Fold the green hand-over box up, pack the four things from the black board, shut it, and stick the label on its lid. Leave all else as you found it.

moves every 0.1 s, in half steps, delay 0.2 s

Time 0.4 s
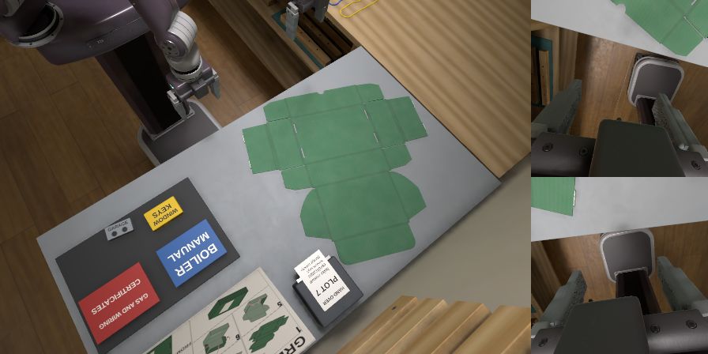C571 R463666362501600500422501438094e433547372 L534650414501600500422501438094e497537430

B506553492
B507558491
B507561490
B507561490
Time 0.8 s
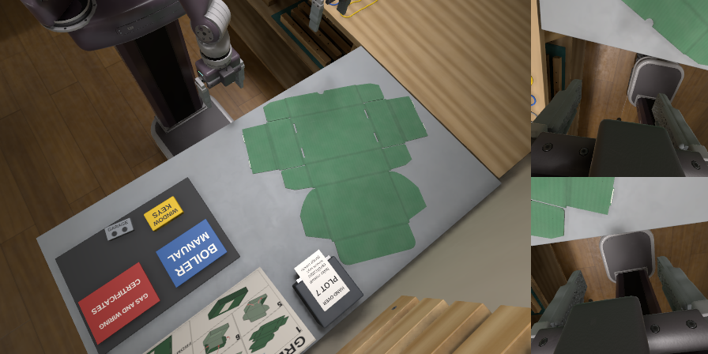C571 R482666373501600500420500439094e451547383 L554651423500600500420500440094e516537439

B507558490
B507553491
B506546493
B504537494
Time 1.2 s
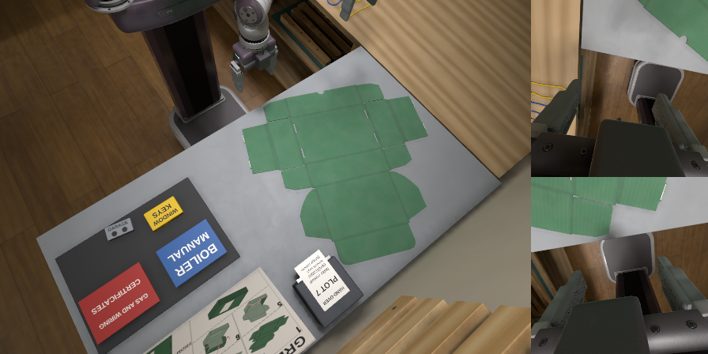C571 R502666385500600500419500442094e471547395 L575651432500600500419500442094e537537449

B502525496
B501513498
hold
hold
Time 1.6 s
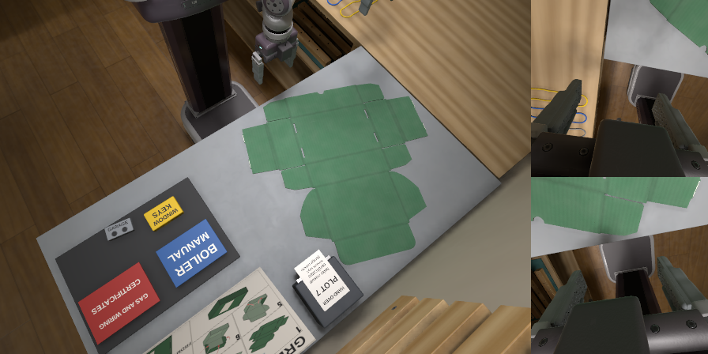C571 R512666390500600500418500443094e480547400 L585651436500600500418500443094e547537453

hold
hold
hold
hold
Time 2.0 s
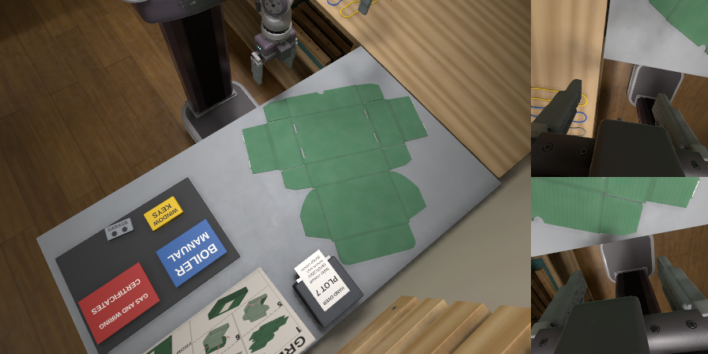C571 R511666389501600500418500443094e480547400 L584651436500600500418500443094e547537453

hold
hold
R518508476498506498500 L496514468500526500483
R542520454496512496500 L496530436500554500466
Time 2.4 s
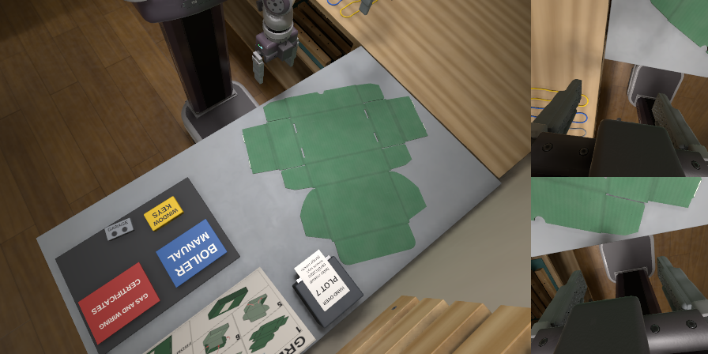C571 R511666389501600500418500443094e480547400 L585651436500600500418500443094e547537453

R550526442494514494500 L497538420500564500500
R550524442494516494500 L497538418500566500500
R548522444494516494500 L494536422498566500500
R546522446494514494500 L492534424498566500500
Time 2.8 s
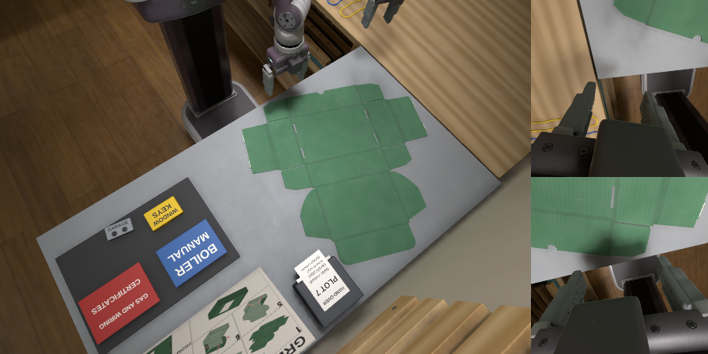C571 R522671378503600497413501452094e485555395 L585659421500600501401500483060e551545443

R548522444494514494500 L494534422498564498500
R550524444494516494500 L495536420498564498500
R550524444492516492500 L495536420498566500500
R548524444492514492500 L496536422498566500500
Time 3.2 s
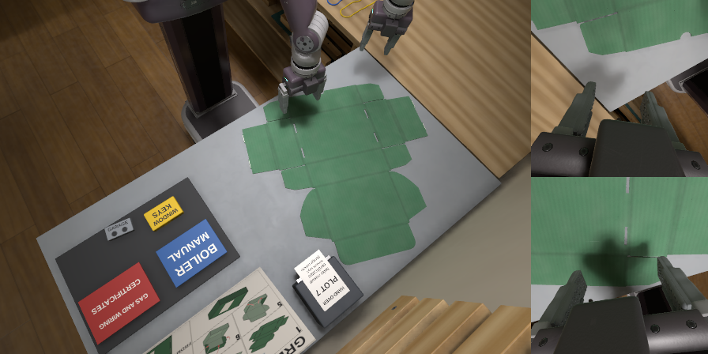C571 R533676366506600493408503462094e490565389 L584667404500600501405500531060e552554431

R548522444494514494500 L496536422498564500500
R548522444494514494500 L494536422498564500500
R544526448492514492500 L494536422498566500500
R536530456494514494500 L497536420498566498500
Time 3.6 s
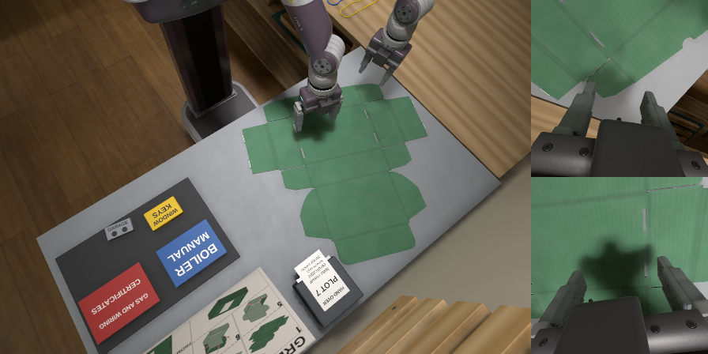C571 R544682354509599488404505472094e494577385 L584675387499600501430499571060e552566421

R524538472496508496500 L496540424498564498500
R510544486 L494544432498560500500
R502542496 L496556454496540500500
R500536500 L498568476496518500500
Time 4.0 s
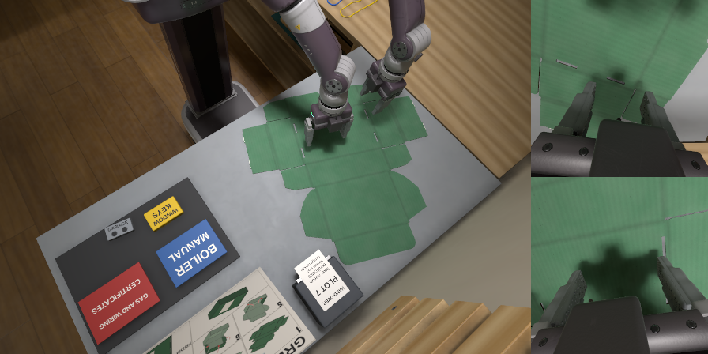C571 R550690348510598485403507478094e496589382 L583684371500600502470498595060e551581412

R500528502 L498560492
R498522502 L498542498498500498500
R496512502 L498520500
L498506500
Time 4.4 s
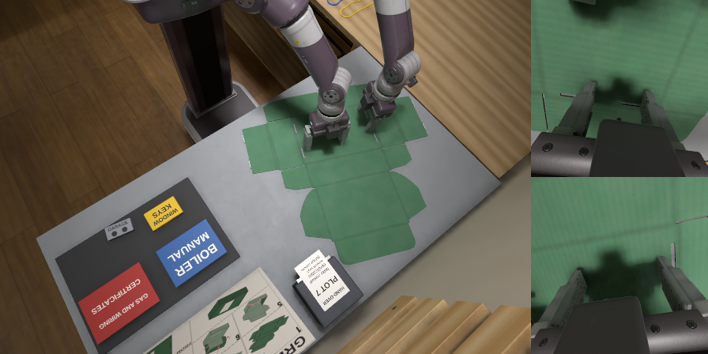C571 R550696347510598484403507478094e496595382 L583697368500600501478499598060e552594410

hold
hold
R482510510502494500500 L478506518500492500500
R470512518502488500500 L458508534502484500500
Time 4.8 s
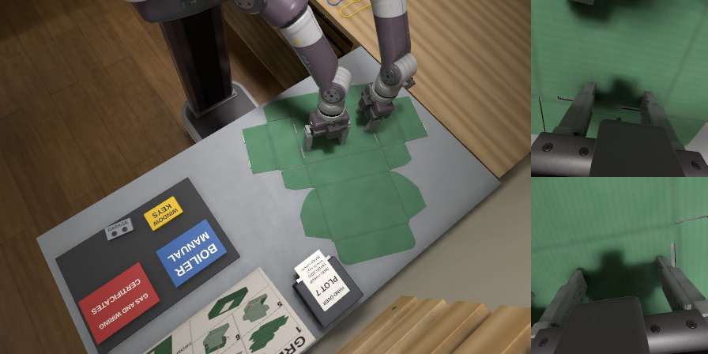C571 R550696347510598484403506477094e497596382 L583697368500600500478500597060e552594410

R460512522502484502500 L446508546502480500500
R454514524504484502500 L442508548502478500500
R458512522504484502500 L440508546502480502500
R456512520504484504500 L440508542502480502500
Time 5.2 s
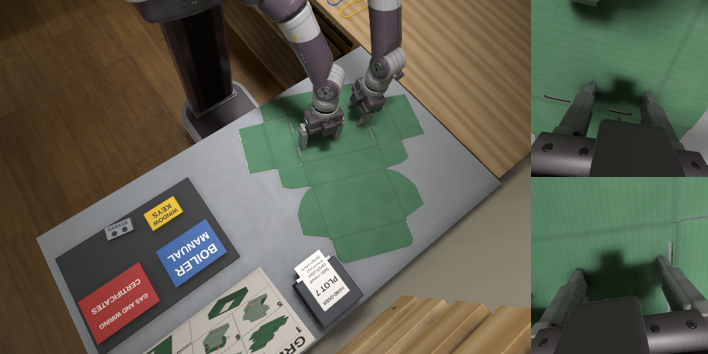C571 R545696351510598485406504467094e496590382 L575697375501600499465501594060e549585411

R456512518504486504500 L442508538502480502500
R454512516506486504500 L440508534502482500500
R454512512506488502500 L438508530502482500500
R450512510504488502500 L436508526502482502500
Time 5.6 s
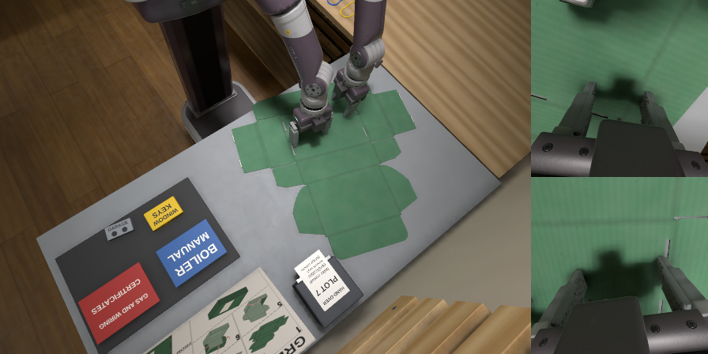C571 R537696354508599487410502456094e494586382 L563697382501600500452501588060e544579411

R452512506504488502500 L436508522500484502500
R450512506504488504500 L436508520502484500500
R450512506506488504500 L436508518502484500500
R450512506506488504500 L440508518502484502500
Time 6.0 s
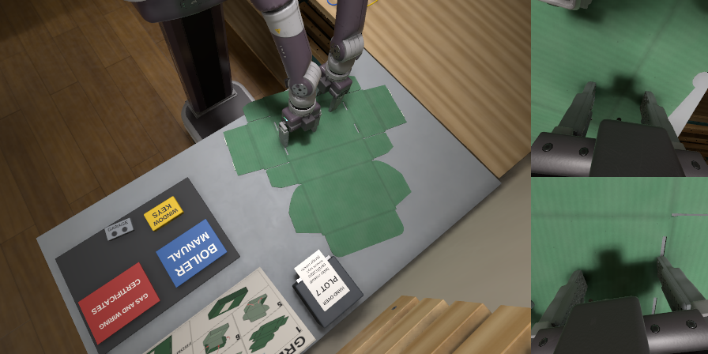C571 R529697355507599489415500448094e492582380 L551697386501600499441501581060e538575410

R464512504 L460508512
R502500498500502500500 L500500498500500500500
hold
hold
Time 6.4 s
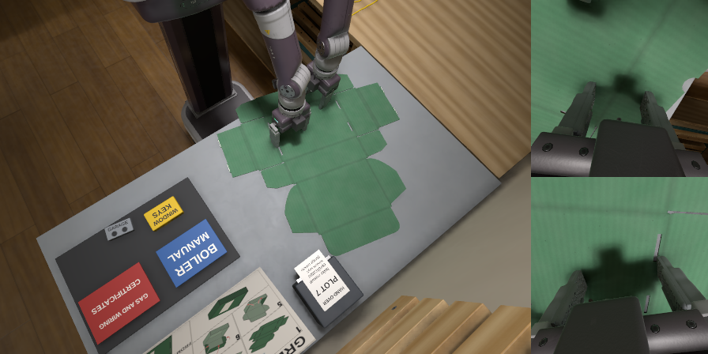C571 R524697355506599492417501444094e490580379 L546697387501600500438501578060e535575409

hold
hold
R506492494500508500500 L498476504
R516488482500518500500 L496456510498502498505
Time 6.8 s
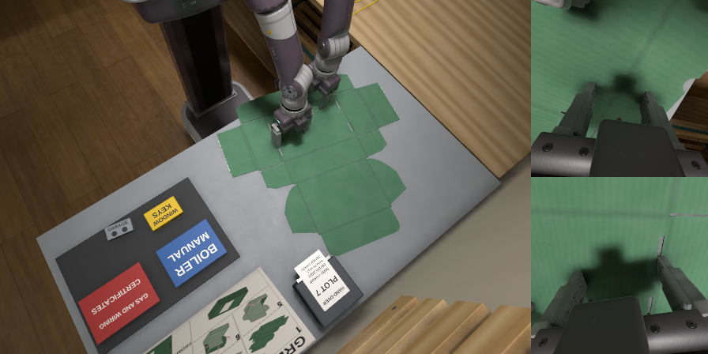C571 R525697354506599491416500445094e490581379 L546697387501600500438500578060e535574409

R524490472500528500500 L494460522490506494500
R526500470500532502500 L492476532484510492505
R520510480500522500500 L490486536482512492500
R508518494 L490492540482512490500
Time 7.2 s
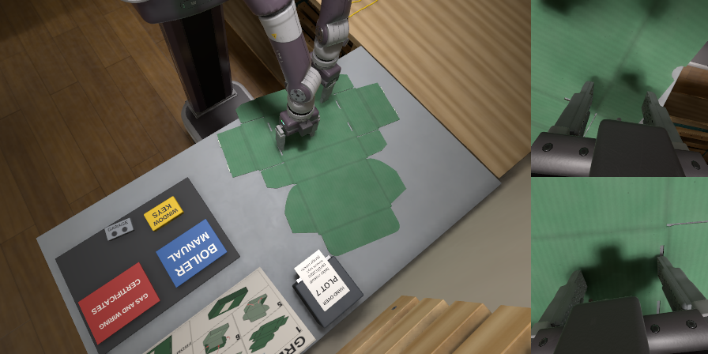C571 R529695350504599491409500459094e491582379 L545690390503600495440506580070e534568412

R494514514 L490492542482514488500
R486510530 L490492542484514488500
R482512542 L490492540484512488500
R478512548 L490492540484512486500
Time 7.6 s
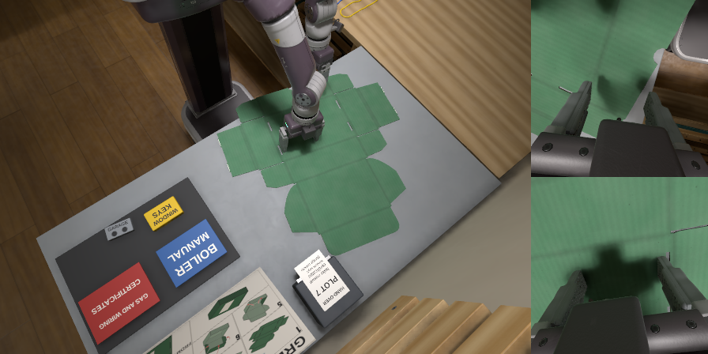C571 R531697350504599490406501465094e492585379 L543688400511597479451524584070e533564420

R478512550 L488490540484512484500
R478512548 L488490540484510484500
R476510548 L488492540484510484500
R478510544 L490492538486510486500
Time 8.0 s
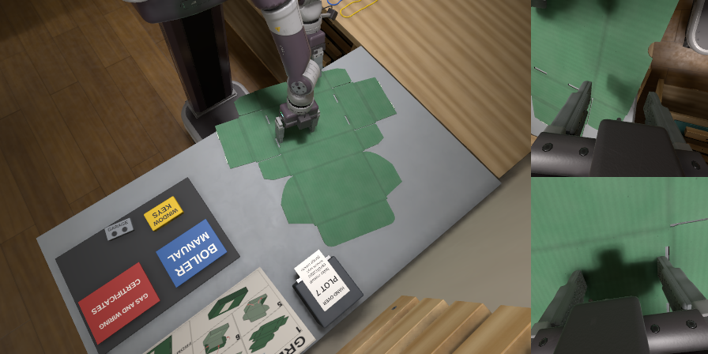C571 R528697359505599490407501465094e492581383 L541686408519592466462539584070e532564423

R486512528e506502508 L492494524490506490500e496510522
Re504506502 L496496508496502496500
R492510508502500502500
L500500500
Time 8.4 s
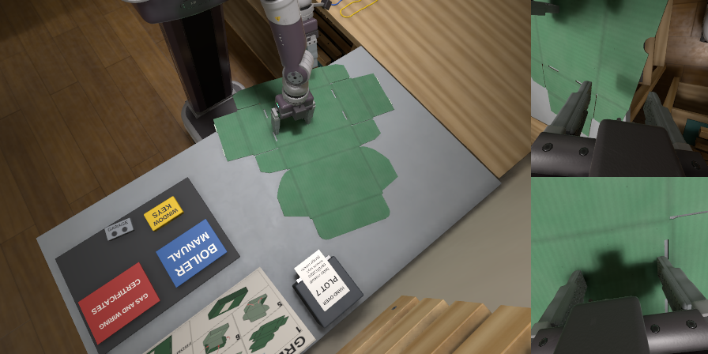C571 R526697364504599490406501465094e493579385 L539685414524588458469548582070e531567427

hold
L500504502
R494512504 L506532502502500496500
R496514504 L512560498502502494500
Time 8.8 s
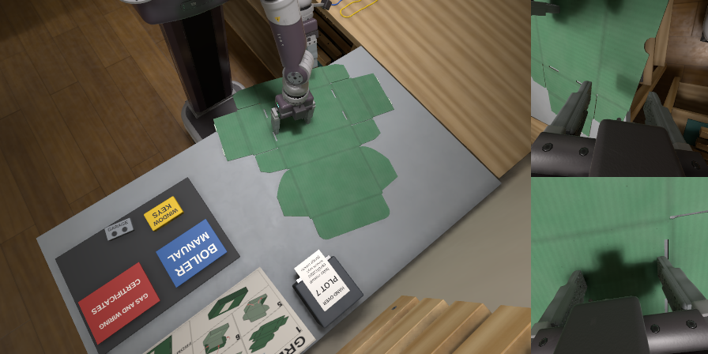C571 R526697364504599490406501465094e493579385 L540686414524588459469547583070e532567427

R498514502 L514558486502502496500
L514536474
L512504472500502500500
L510478474
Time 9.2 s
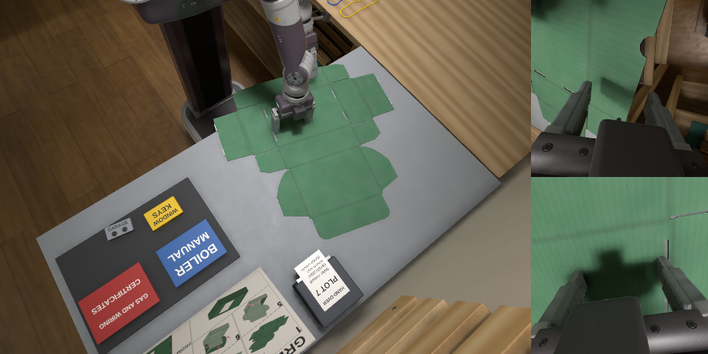C571 R526697364504600491406501465094e493580385 L542697411526588460471547583070e534579423

L508456476
L508444474
L512442464498500502500
L514448452496500502500
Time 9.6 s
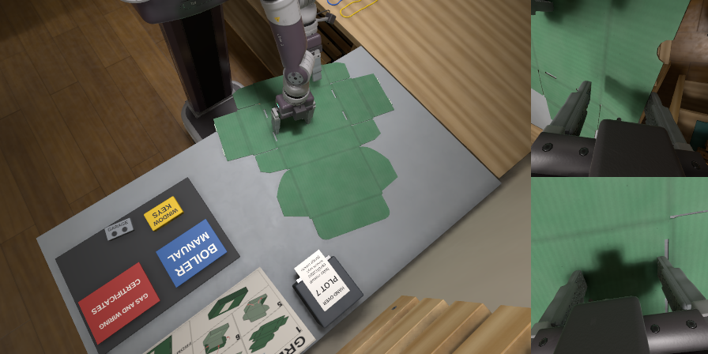C571 R526697364504599491406501465093e493580385 L544689407525588461472546584071e532570424

L516454442
L518462438496500500500
L520474436496500502500
R494514504 L522486434
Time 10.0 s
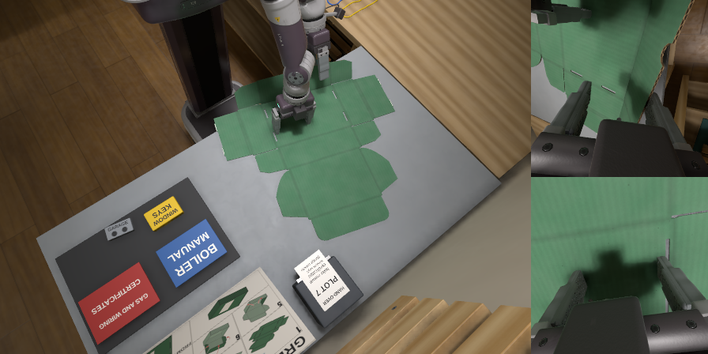C571 R526697364504599490406501465094e493580385 L547680399524589460471546584071e531561426

L524502434496502500500
L522514440
L518522452
L512524464
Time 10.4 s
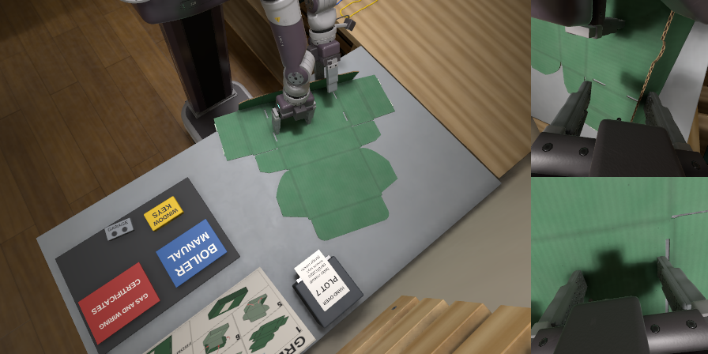C571 R526697364504599491406501465094e493580385 L552680384522589459471546584071e531562422

L510524474
L508524480498500500500
L506530482
L508536482
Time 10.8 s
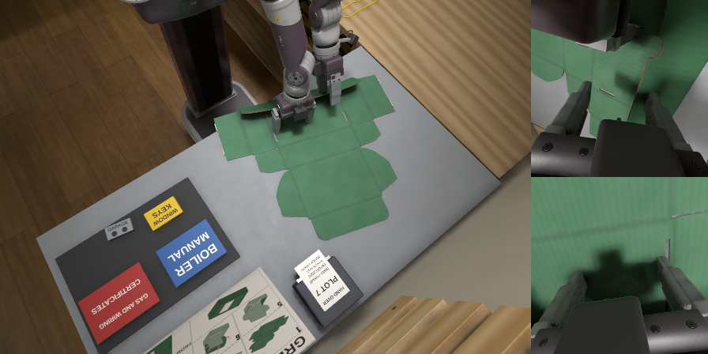C571 R526697364504599490406501465094e493580385 L553684379521589460471545584070e533566419

L506532484
hold
hold
L504518494
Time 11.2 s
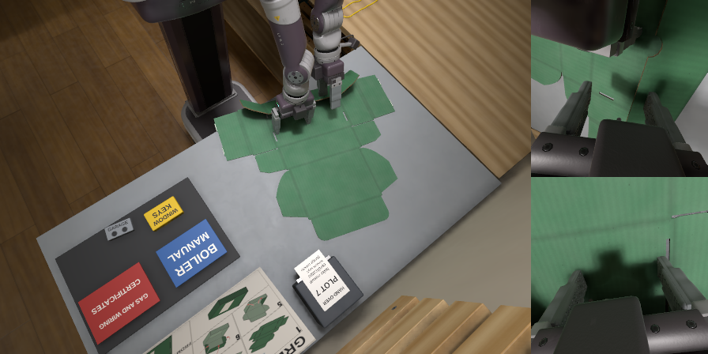C571 R526697364505599490406501465094e493580385 L554686378521589460471544585070e533568418

L498494510
L490472532496498498500
L484468550510500504500
L480480560526500510500
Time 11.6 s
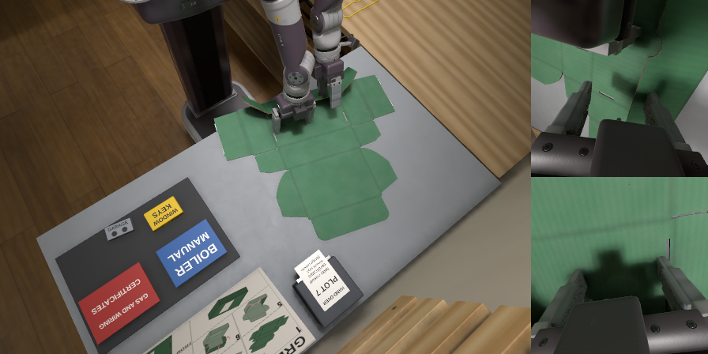C571 R526697364504599491406501465094e493580385 L553683380521589459471545584070e532565420

L478500566542500520500
L476516566550502526495
L480530556544502522500
L486540542534502518491
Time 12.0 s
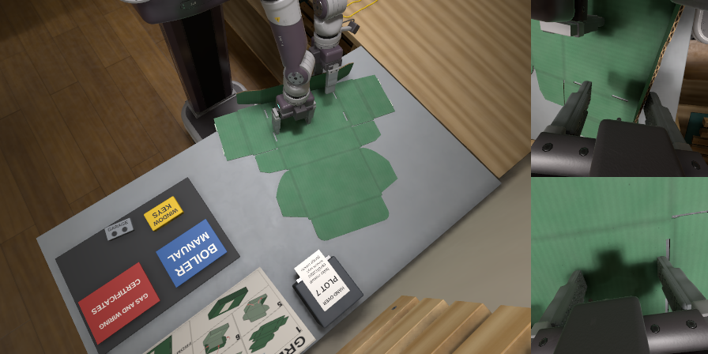C571 R526697364504599491406501465094e493580385 L548682393508598484467518593065e533560422

L494554522520500510500
L498560506
L498538502
L498512502500500500460
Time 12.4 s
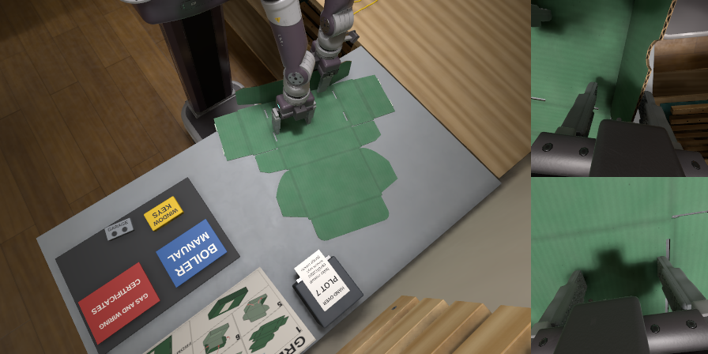C571 R526697364504599491406501465094e493580385 L547694398500600500467499594056e537570416

L498500500498500500460
L498498500498500498474
L500498500
hold
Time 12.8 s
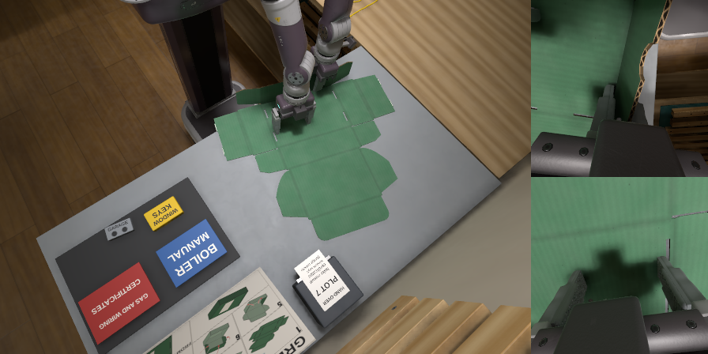C571 R526697364504599491406501465094e493580385 L547695398500600500467500594010e537571416

hold
hold
L498500504502500502500
hold
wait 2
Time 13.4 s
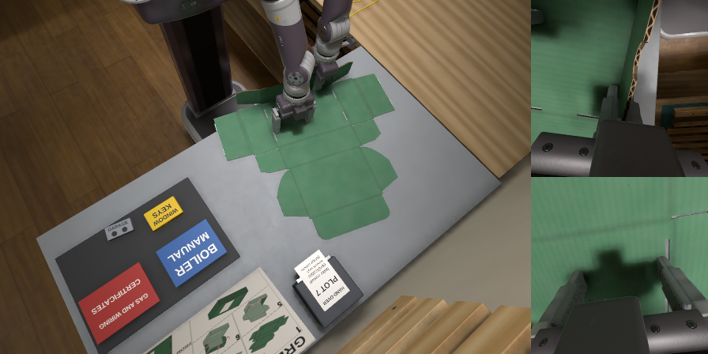C571 R526697364504600491406501465094e493580385 L547695398500600500468501595007e537571416

R490466488498504492479
R488424472496506482472
R490412448500502474500 L498500502
R486434428504498474500 L496496502500498500500
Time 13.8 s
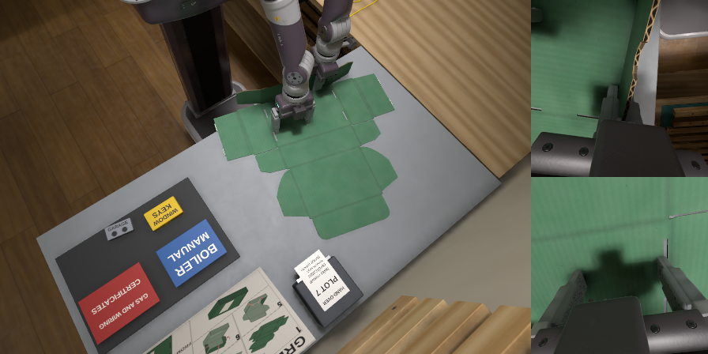C571 R526692362508599490406504466080e489572384 L547695398500600500468500595007e537571416

R489460408508496472500 L486476496500492500500
R489476396512494470500 L478454490500486500500
R487482388512492468500 L474442486500482500500
R487484386512490468500 L472440486500482500500
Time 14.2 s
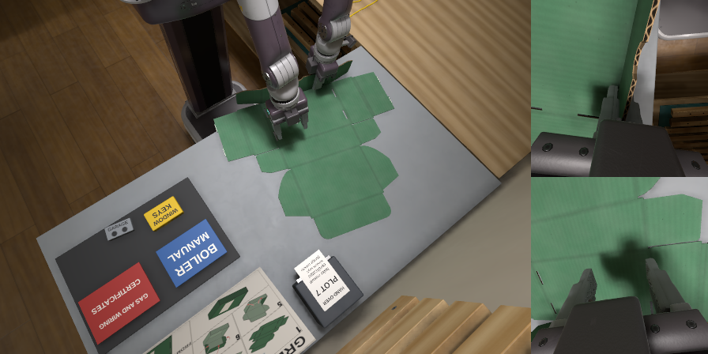C571 R523680345527596495409524466066e476568372 L545692398500600500464500593007e534567417

R487486388512490468500 L472442484500482500500
R485490392512492468500 L474442482502482502500
R479512418508494476500 L476442480502482502500
R474532448504496486500 L480444480500484500500
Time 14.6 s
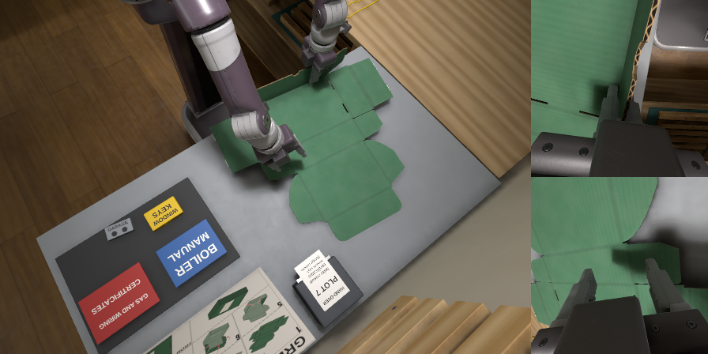C571 R521677321549587507420548464066e464581357 L540679394501600500451501587007e528557420

R482528478 L486464488500490500500
R492512496500500498500 L494484498
hold
hold
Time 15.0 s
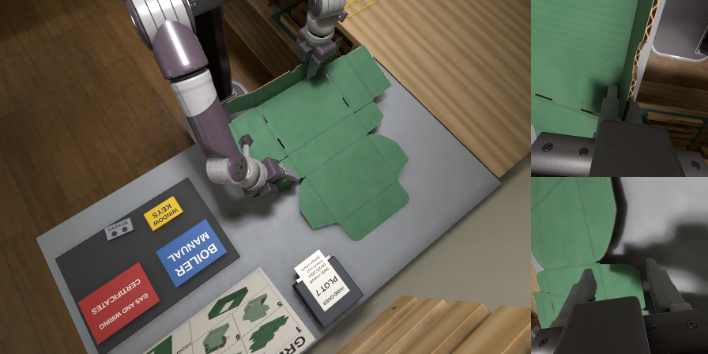C571 R517682310556582511426556463066e460590352 L536670390501600500443500582007e524551422

L500500502
hold
R500498504
R500496504
